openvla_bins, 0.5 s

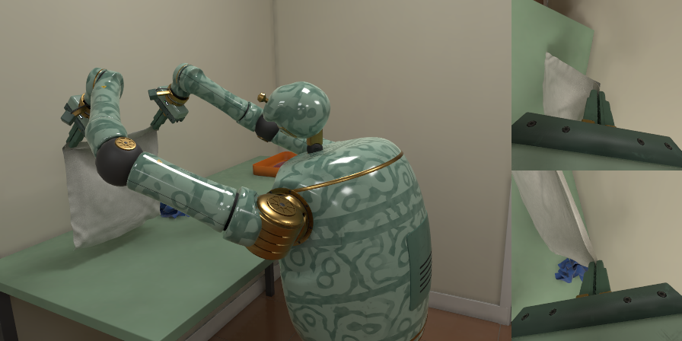R -316 -145 1440, -58 59 56, -61 -77 17, 2. L -477 -75 1185, -59 59 55, -61 -77 17, 2. Base. Camera 548, -5 -97 -24

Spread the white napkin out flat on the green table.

132 157 133 126 129 124 2 133 157 133 127 129 125 0 128 128 128
